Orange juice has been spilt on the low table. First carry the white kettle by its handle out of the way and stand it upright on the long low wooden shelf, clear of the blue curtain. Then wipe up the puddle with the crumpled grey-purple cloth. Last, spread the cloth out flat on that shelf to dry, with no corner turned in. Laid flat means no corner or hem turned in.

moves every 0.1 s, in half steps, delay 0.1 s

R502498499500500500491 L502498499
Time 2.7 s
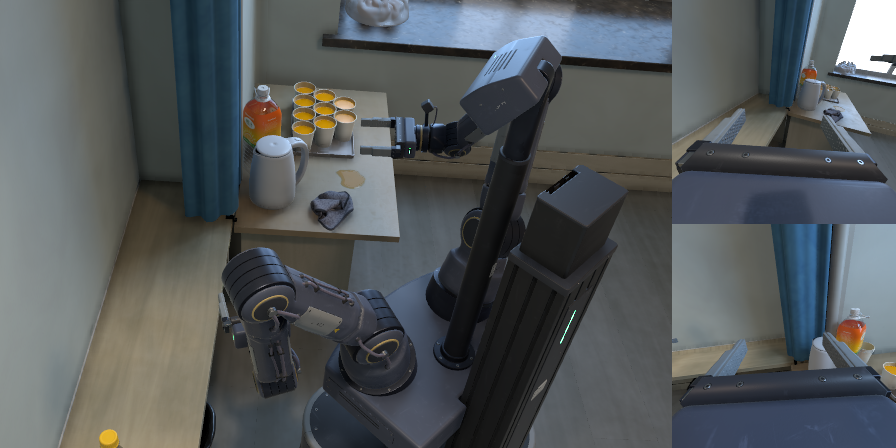C542 R533763621400507504504503600110e615693584 L475789512471507596596496529110e484708442

R494512510498508496500
R481534529495520489482
R469550542492530484500 L500500500
R469554546491534482473
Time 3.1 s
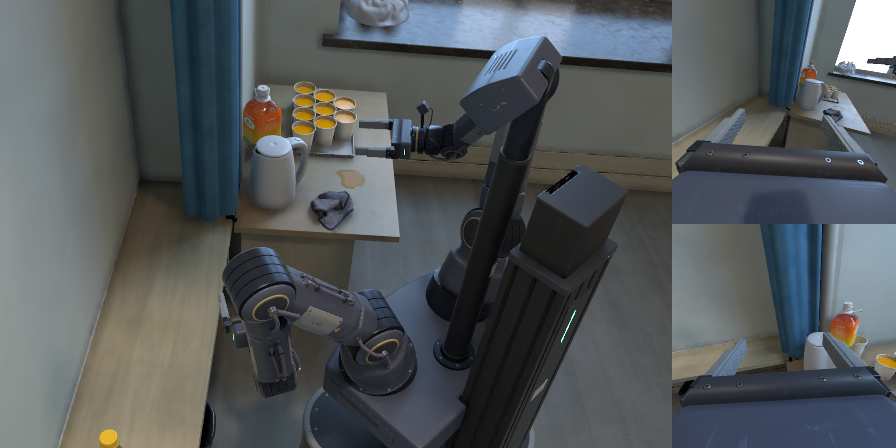C542 R530767625402512513513505599105e613693585 L475789512471507596596496529110e485708442

R472552543491534482500
R475552544491534482491
R475552544491534482500
R475552544489534483491
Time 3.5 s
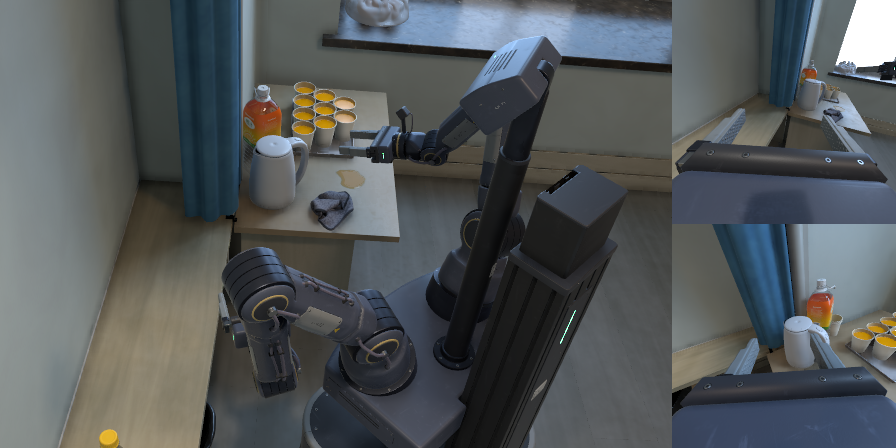C542 R524778634409525534537507593075e607695589 L475789512471507595596496529110e484708442

R474552542489534483500
R474552542491534482491
R478544537492530484500
R484540530493526486500e426506490
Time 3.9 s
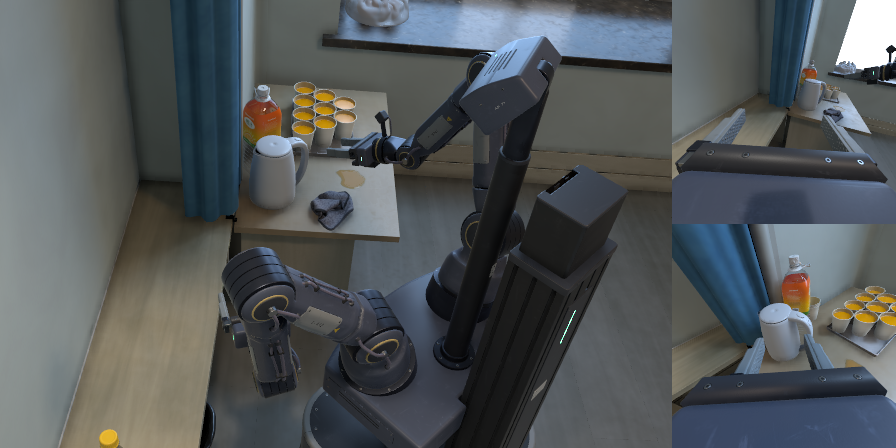C542 R518789643423538551558508581057e596697592 L475789512471507595596496529110e484708442

R487538524494522487500e397504464
R486536525494520487491e356510428
R483536529494524487500e327528398
R481534534494528487491e330550390
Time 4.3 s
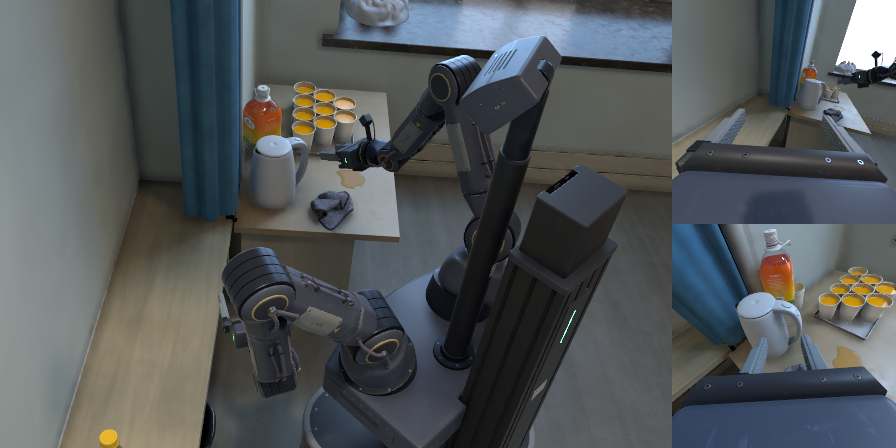C542 R515797648436548560570506571048e575699585 L475789512471507595596496529110e484708442

R478538537495530485500e349572401
R477542540494530483500e379578421
R485532528496522488500e425558452
Re471526481
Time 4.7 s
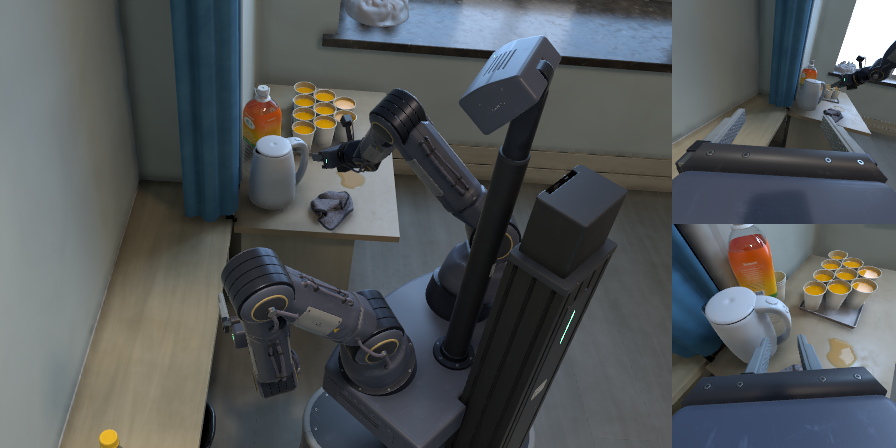C542 R510805656454557568583501556039e545711566 L475789512471507595596496529110e484708442

R503502501500504500500
hold
hold
hold
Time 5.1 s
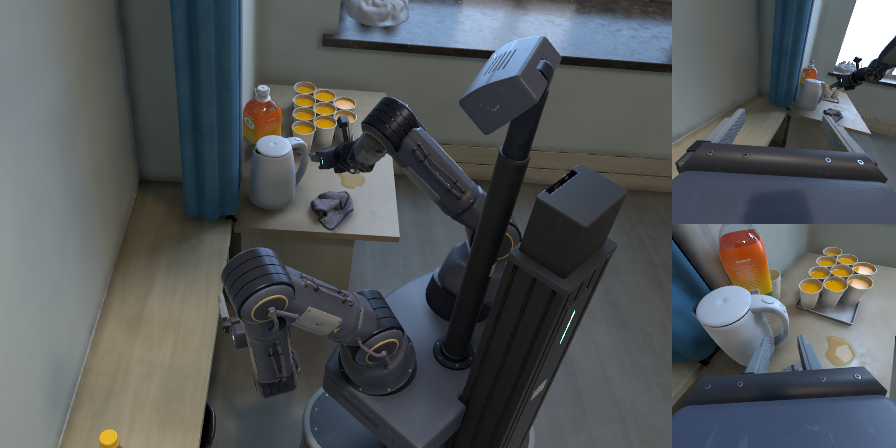C542 R510806656456557569585500553039e542714564 L475789512471507595596496529110e484708442

hold
R503498501
hold
hold
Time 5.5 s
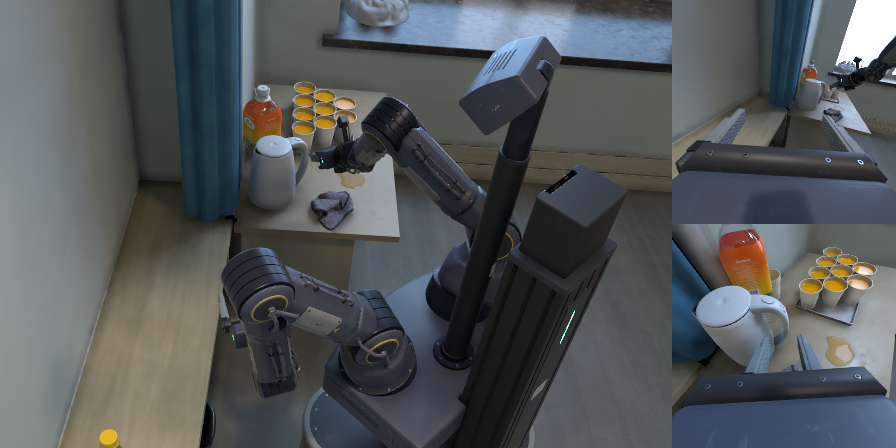C542 R510806656456557569585500553039e542714564 L475789512471507595596496529110e484708441

hold
R488520526e481530516
R471540550e462562527
R464552562e456578533
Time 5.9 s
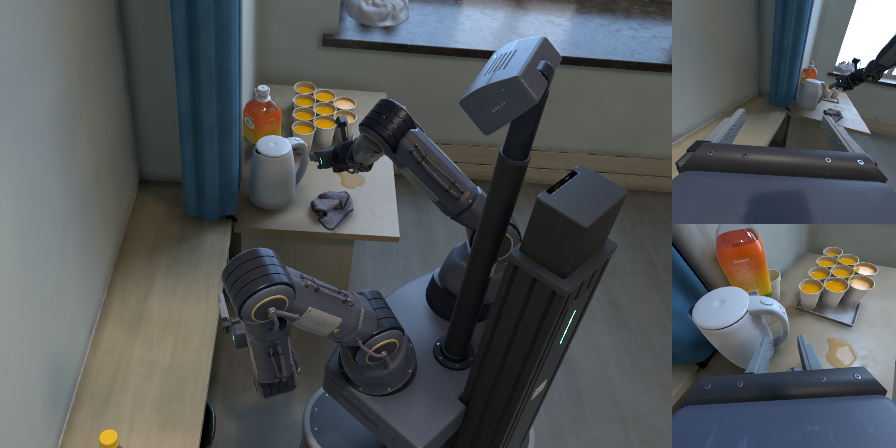C542 R509809659456557569585500553039e540716565 L475789512471507595596496529110e485708442

R465546560e461576530
R471540550e470568526
R476534541e477558522
R478528537501502502500e487546524
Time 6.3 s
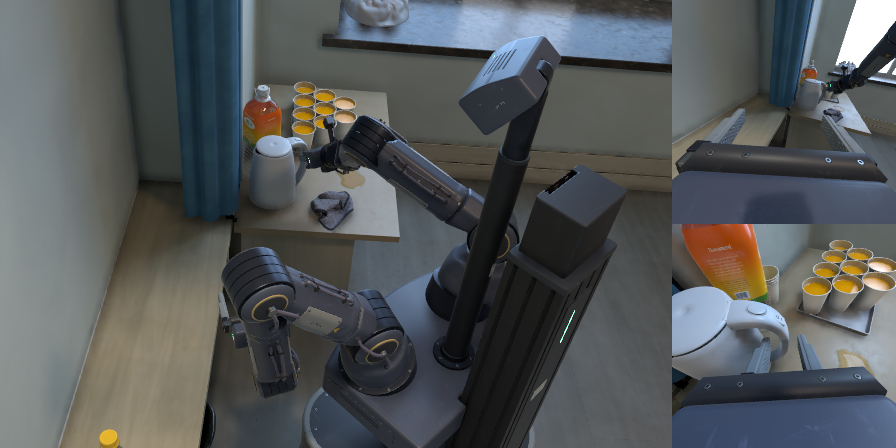C542 R502819671456557569585500553039e533731571 L475789512471507595596496529110e485708442

R479524535e494538528
R487516520e498522519
R497504508e500508509
Re501502502
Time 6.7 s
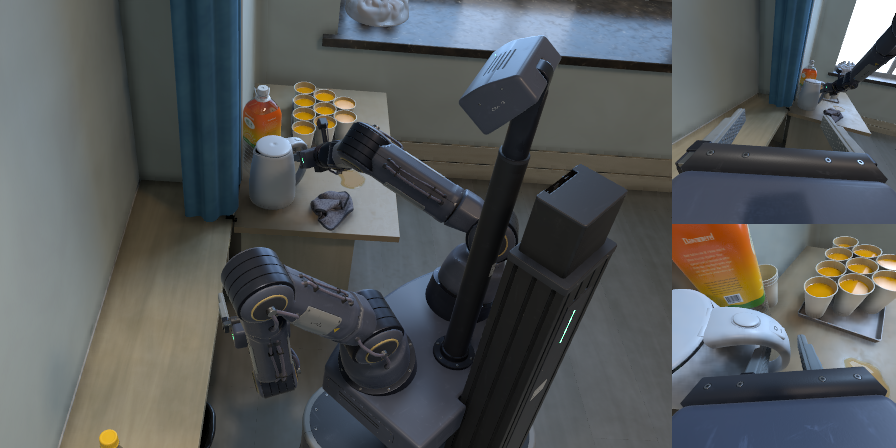C542 R498823676457557570585500553039e531739576 L475789512471507595596496529110e484708441

R502500499500500500462
hold
R500498500
hold
